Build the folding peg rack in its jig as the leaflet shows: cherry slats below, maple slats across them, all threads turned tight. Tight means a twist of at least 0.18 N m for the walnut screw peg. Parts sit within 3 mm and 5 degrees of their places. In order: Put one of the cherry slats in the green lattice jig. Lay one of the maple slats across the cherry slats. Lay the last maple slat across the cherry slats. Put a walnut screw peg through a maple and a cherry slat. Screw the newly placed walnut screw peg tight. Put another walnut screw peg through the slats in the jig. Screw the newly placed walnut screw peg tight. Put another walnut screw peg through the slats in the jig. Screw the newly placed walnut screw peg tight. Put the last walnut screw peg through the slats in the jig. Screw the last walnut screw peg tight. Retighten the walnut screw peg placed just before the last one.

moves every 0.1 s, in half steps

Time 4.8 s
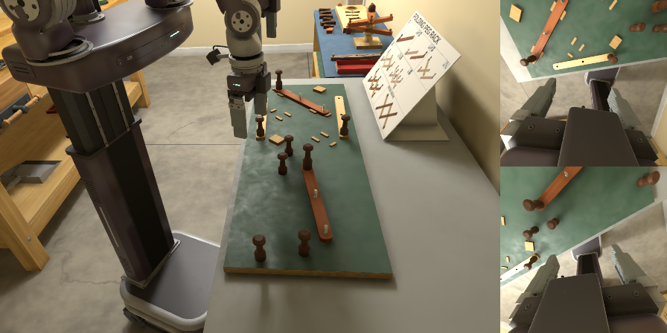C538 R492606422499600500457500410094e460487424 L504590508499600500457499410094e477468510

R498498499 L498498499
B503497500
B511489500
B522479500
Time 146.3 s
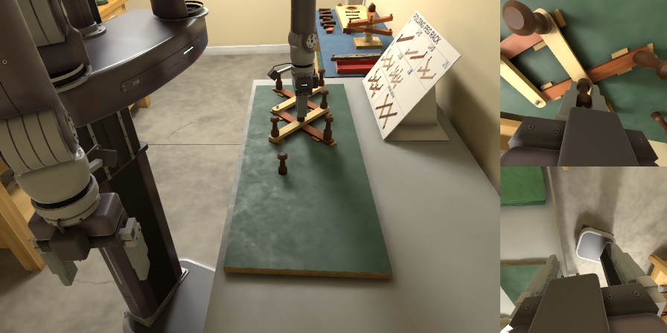C538 R442606326500600501400500495094e436480340 L530643494499600499491499400025e520516492

L496498501502614501500
L496500501500614500500
L496500501500612500500
L496498501500612500500
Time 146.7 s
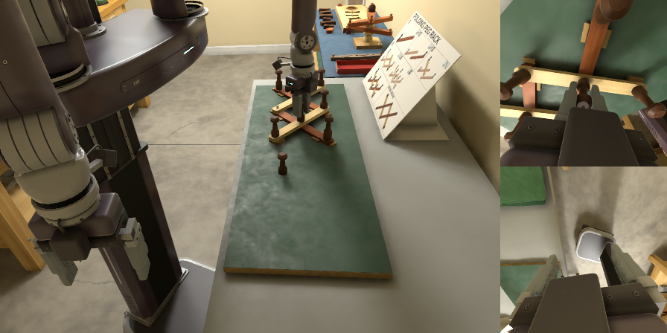C538 R442606326500600501400500495094e436480340 L530643494499600500424499434025e521516492

L496498501498612499500
L496498501500612500500
L496498501500614500500
L496498501500614500500
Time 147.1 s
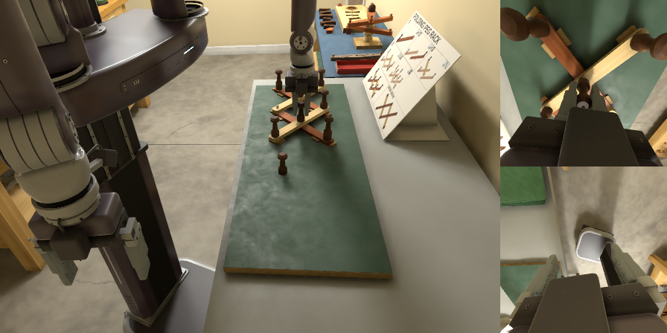C538 R442606326500600501400500495094e436480340 L530643494499600500404499526025e521515492

L498498501500614500500
L498498501500608500500
L498498501500570500500
L498498501500526500500
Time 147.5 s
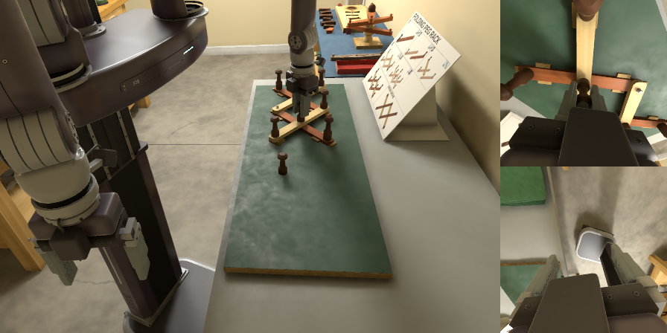C538 R442606326500600501400500495094e436480340 L530643494499600500447500585025e521516492

hold
hold
L498498501500450500510
L498498501500400500500
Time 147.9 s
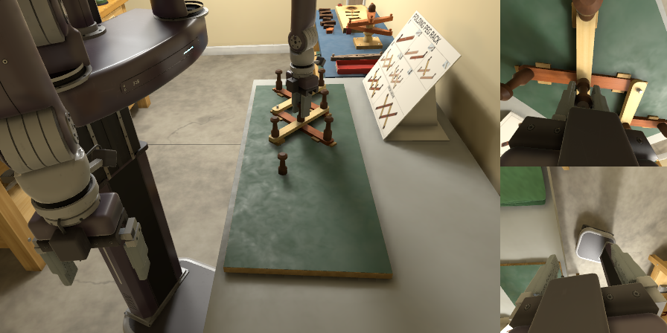C538 R442606326500600501400500495094e436480340 L530643494499600500436500577035e521516492

L498498501500384500500
L498498499500384500500
L498498499500386500500
L498498499500386500500
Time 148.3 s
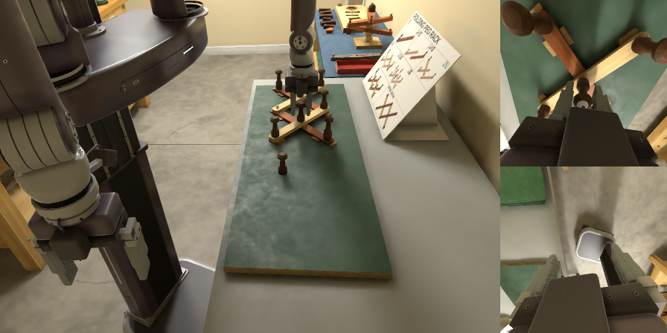C538 R442606326500600501400500495094e436480340 L529643494499600500400499499035e521515492

L498498501500386500500
L498498501500386500500
Re501500498 L498500501500384500500e487502496
L498500499500386500500
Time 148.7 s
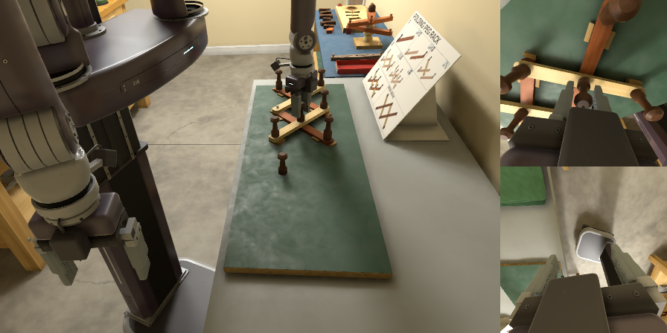C538 R442606326500600501400500495094e436480340 L530643494499600500438500422035e520516492

L496498499500386500500
L496498501500386500500
L499498502500386500500
L500498500500386500500
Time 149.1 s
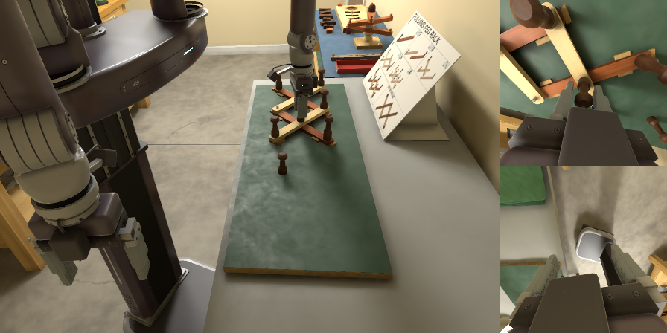C538 R442606326500600501400500495094e436480340 L529643494499600500521500402035e521516492

L498498499500386500500
L498498501498386499500
L499498502498386499500
L498498499500386500500
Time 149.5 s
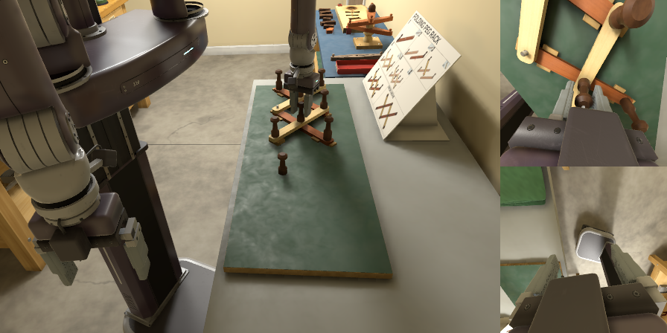C538 R442606326500600501400500495094e436480340 L529643494499600500589500455035e521515492

L498498499500386500500
L499498502500386500500
L499498502500386500500
L498500499500386500500
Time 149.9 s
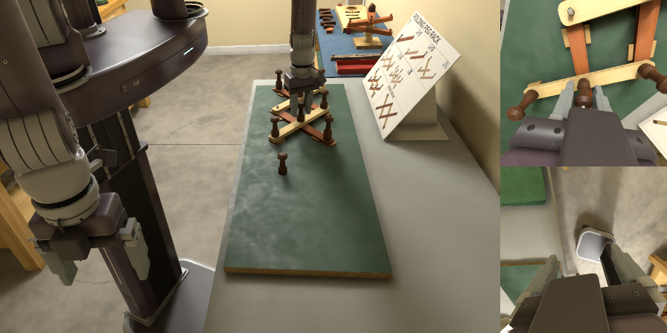C538 R442606326500600501400500495094e436480340 L530643494499600500591501540035e522515493

L498498499500386500500
L498498501501386498500
L498498501500386500500
L498498499500394500500
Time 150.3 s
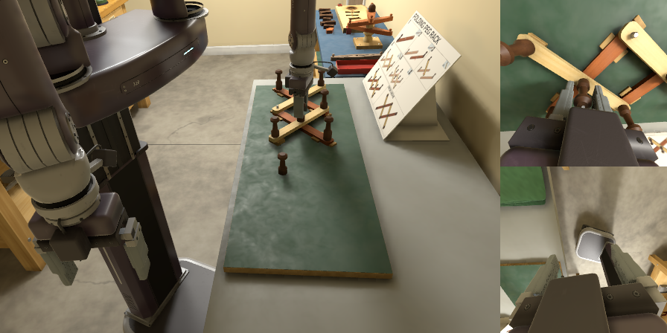C538 R442606326500600501400500495094e436480340 L529643494499600499527501596035e521515493

L498498499502434501500
L499498502
L498498501500498500500
hold
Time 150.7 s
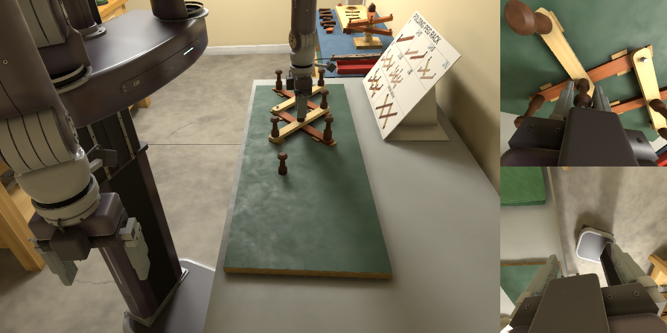C538 R442606326500600501400500495094e436480340 L529643494499600500497500600035e522515492

L498498499500510500465
L498500499500550500500
L498500501498594499500
L498500501498612499500
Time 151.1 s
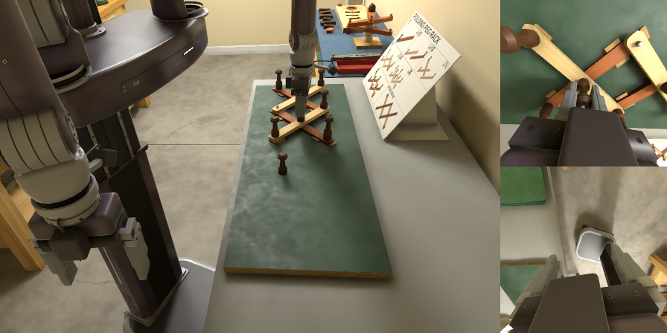C538 R442606326500600501400500495094e436480340 L529643494499600500523500597025e522515492

L498500499500616500500
L498500499500616500500
L498500499498616499500
L496500501500614500500
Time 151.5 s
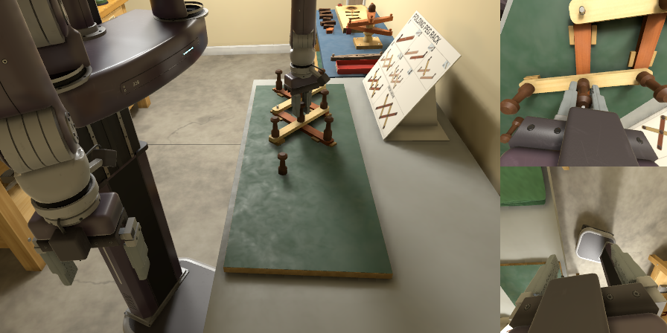C538 R442606326500600501400500495094e436480340 L530643494499600500594501533025e521516492

L496500501500614500500
L496500499500616500500
L496500499500614500500
L496500501499614502500
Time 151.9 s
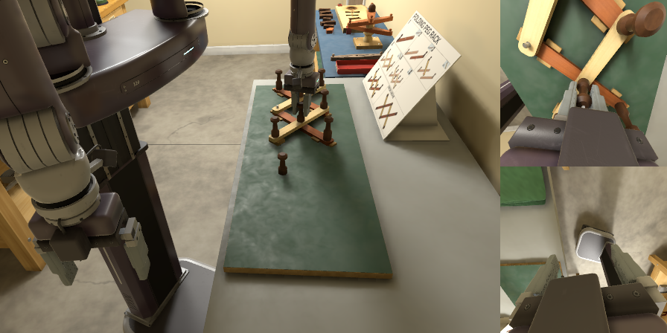C538 R442606326500600501400500495094e436480340 L530643494500600500590500457025e520516492

L496500501499614502500
L496500501500614500500
L496500501500614500500
L496500501500614500500
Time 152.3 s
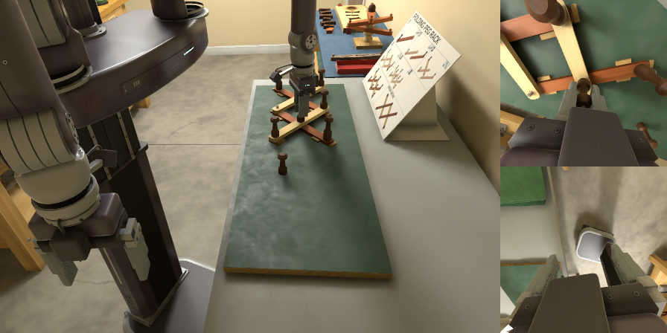C538 R442606326500600501400500495094e436480340 L530643494499600500514500401025e521516492

L496500501500614500500
L496500501500614500500
L496500501500616500500
L496500501500614500500
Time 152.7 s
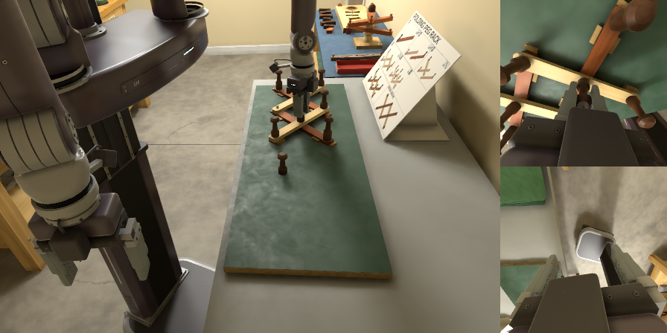C538 R442606326500600501400500495094e436480340 L530643494499600500432500427025e521516492

L495500503500614500500
L497500503500614500500
L497500503500614500500
L497500503500614500500
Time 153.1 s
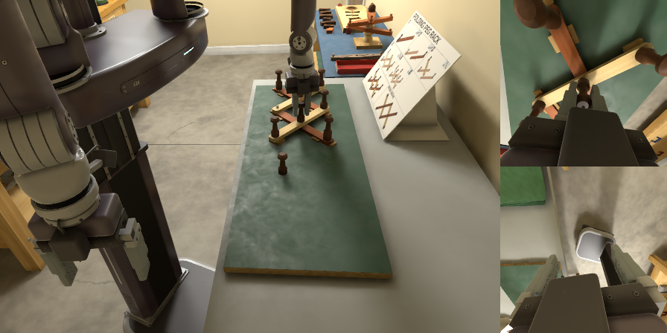C538 R442606326500600501400500495094e436480340 L530643494499600500400499506025e521516492

L497500503500614500500
L497500503500614500500
L498500501500606500500
L498500501500566500500
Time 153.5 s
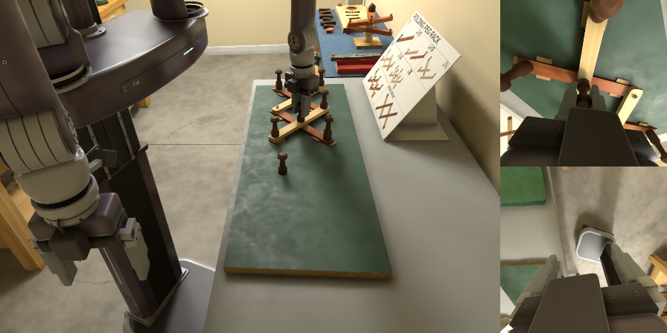C538 R442606326500600501400500495094e436480340 L529643494500600500440500580025e521516492

hold
L498500501500502500500
hold
L498500501500492500510
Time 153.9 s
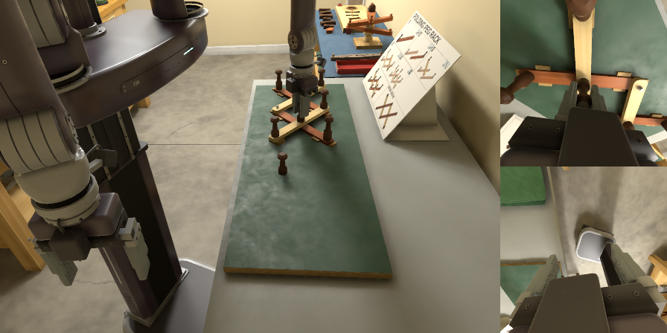C538 R442606326500600501400500495094e436480340 L529643494500600500448500586025e521516492

L498500501500450500500
L499498502500404500500
L499498502500386500500
L498498499500384500500
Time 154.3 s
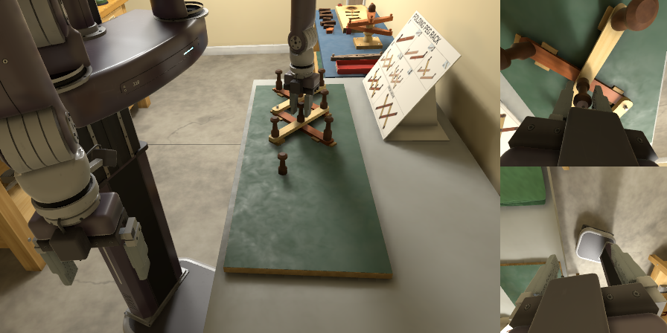C538 R442606326500600501400500495094e436480340 L529643494499600500414499551035e521516492

L498498499500384500500
L498498499500384500500
L498498501500384500500
L498498501500386500500
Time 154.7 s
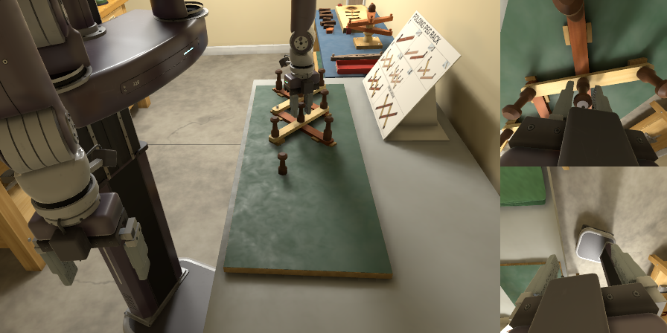C538 R442606326500600501400500495094e436480340 L529643494499600500411499454035e521516492

L498498501500388500500
L498498501500388500500
L498498499500388500500
L498500499500386500500
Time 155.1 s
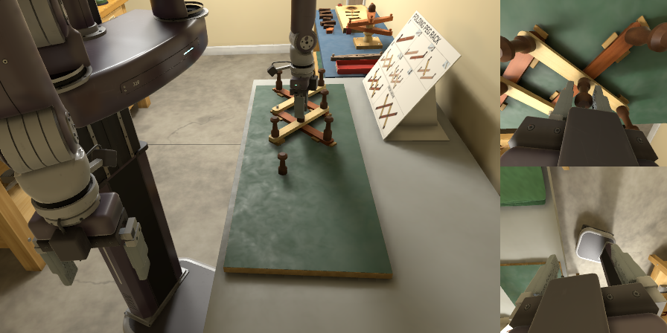C538 R442606326500600501400500495094e436480340 L530643494499600500467500406035e521516492

L498500501500386500500
L498498501500384500500
L498498499500384500500
L498498499500386500500
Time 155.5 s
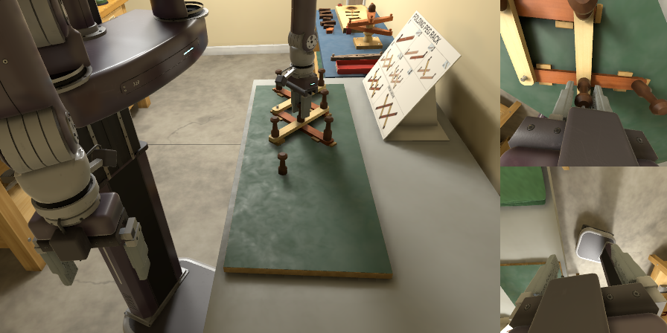C538 R442606326500600501400500495094e436480340 L529643494499600500562501422035e522516492

L499498502500386500500
L499498502500384500500
L498498499500384500500
L498498499501386498500
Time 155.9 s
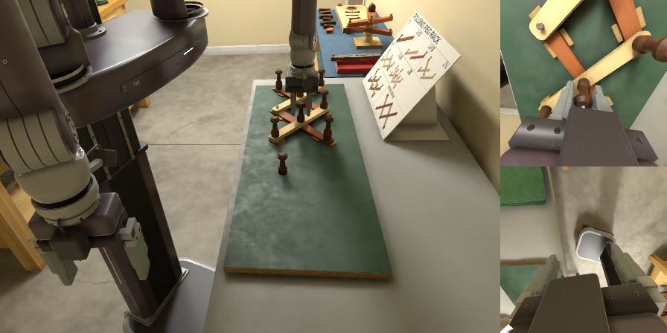C538 R442606326500600501400500495094e436480340 L529643494499600500600501499035e522516492

L498498501501386498500
L498498501500384500500
L498498499500384500500
L498500499500390500500
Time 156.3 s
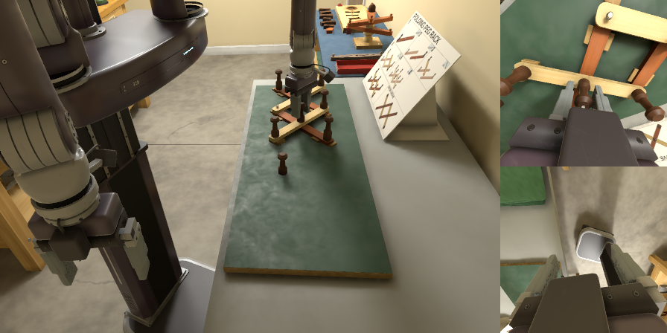C538 R442606326500600501400500495094e436480340 L529643494499600500563501577035e521516492

L499498502500430500500
L498498501500476500500
hold
hold
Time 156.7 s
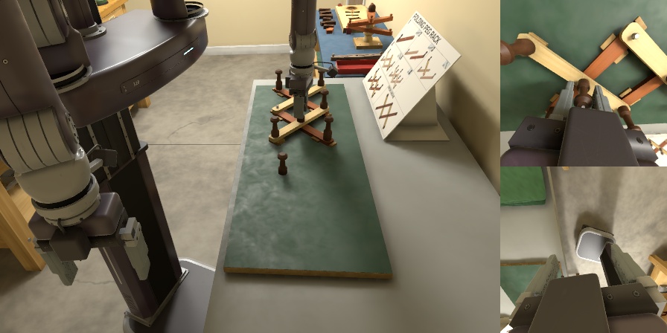C538 R442606326500600501400500495094e436480340 L529643494499600500536501593035e522516492

L500498500501546498465
L500498500501590498500
L498498501500604500500
L498498501500604500500
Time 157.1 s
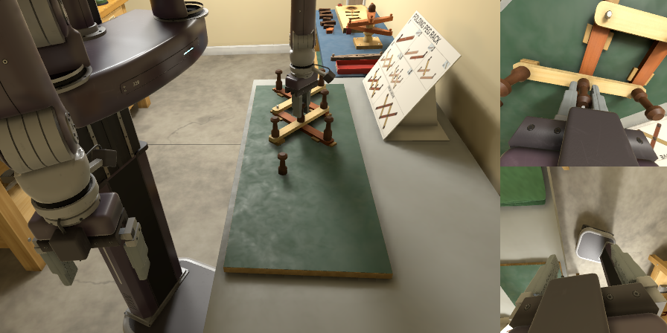C538 R442606326500600501400500495094e436480340 L530643494500600500579500562025e521516492

L498498501500604500500
L496498499500602500500
L496498499500602500500
L496498499500604500500
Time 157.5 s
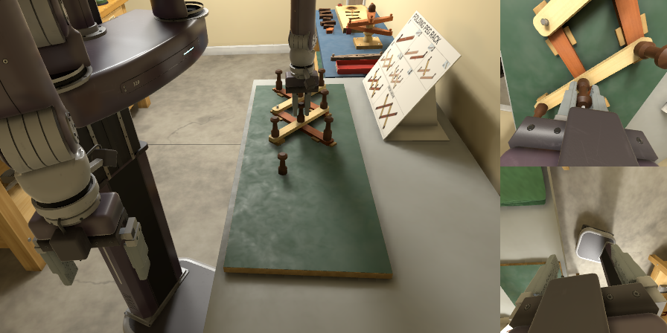C538 R442606326500600501400500495094e436480340 L530643494500600500599500487025e521516492

L496498501499604502500
L496498501499602502500
L496498501500602500500
L496498501500598500500
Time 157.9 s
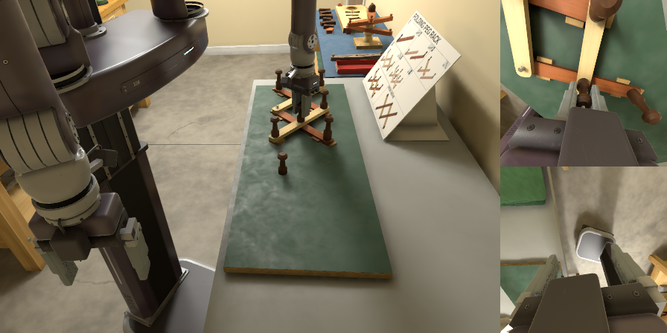C538 R442606326500600501400500495094e436480340 L530643494499600499560500420025e521516492

L496498501500576500500
L496498501500552500500
L494498500500542500500
L494498500500540500500
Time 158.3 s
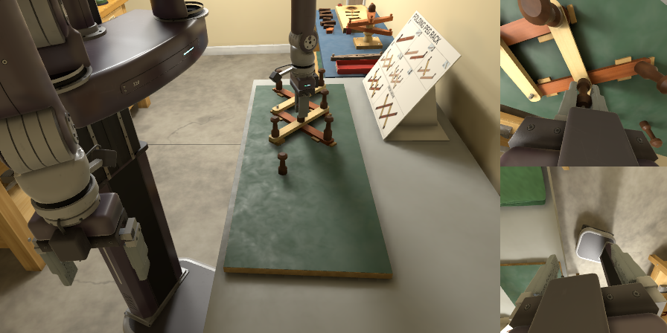C538 R442606326500600501400500495094e436480340 L530643494499600500516500401025e520516492

L496498501500540500500
L496498501500538500500
Re499500502 L496498501500538500500e512498503
L496498501500540500500
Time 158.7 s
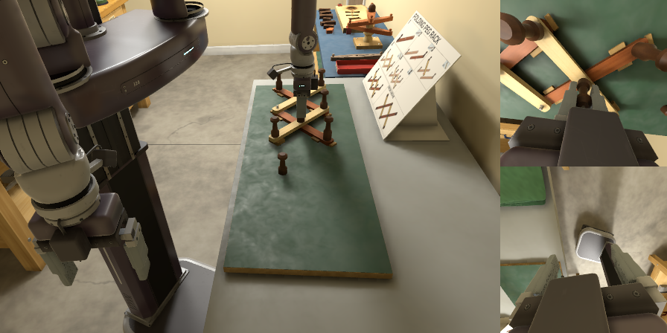C538 R442606326500600501400500495094e436480340 L530643494499600500485500401025e522516492

L496498501500540500500
L496498501500538500500
L496498501500530500500
L498498501500496500500
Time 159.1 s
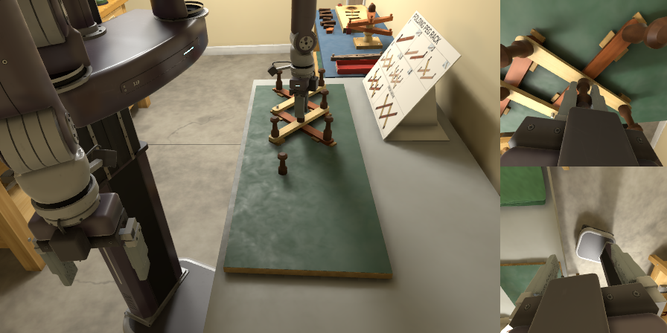C538 R442606326500600501400500495094e436480340 L530643494499600500461500408025e521516492

hold
hold
hold
hold
L498498499500498500521
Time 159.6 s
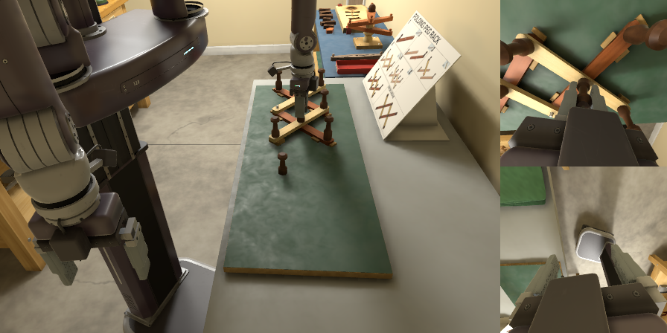C538 R442606326500600501400500495094e436480340 L530643494499600500464500407025e521516492

L498496499
Re499500502 L498482499e509482505
Re499500504 L498460499500496500500e509462505
L497430497500482500500
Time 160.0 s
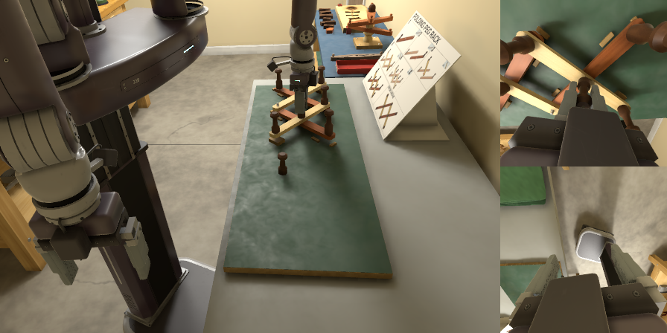C538 R442606326500600501400500495094e435480340 L529637494499600500467499406036e522512493

L494410484500468500500
L484426448500456500500
L470456413500446500500
L464480392500442500500
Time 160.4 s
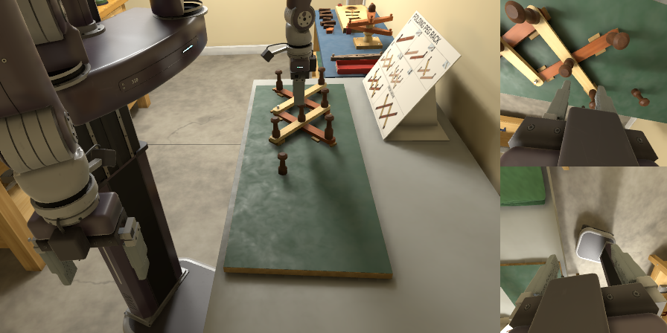C538 R442606326500600501400500495094e435481340 L525624480500600501502501400046e519497482

L463494386498442499500
L464498384498442499500
L462496385498442501500
L464496384496442501500
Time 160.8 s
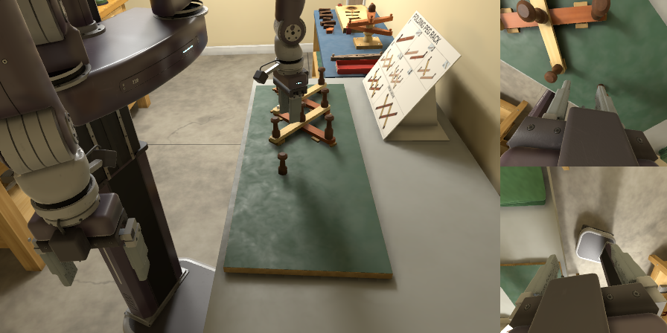C538 R442606326500600501400500495094e435480341 L517624455500600502544502410046e512497460

L467504387496442499500
L472532409496448501500
L481556434496456501500
L491556466496472501500
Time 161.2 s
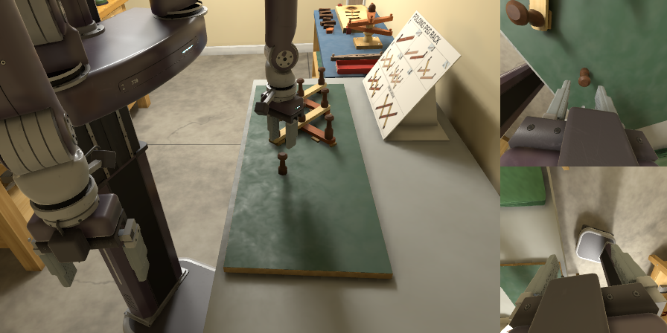C538 R442606326500600501400500495094e436480341 L511632438500600502573501432046e505504443

L498542491e489542501
Re501500496 L500522500e489524509
hold
Le495502503
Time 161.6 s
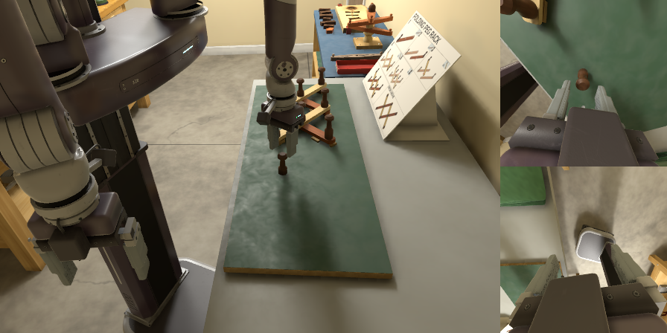C538 R442606326500600501400500495094e436480340 L511637437500600500575500433046e504510443

Le499502504
Le498500501
Le503498497
Le501500498
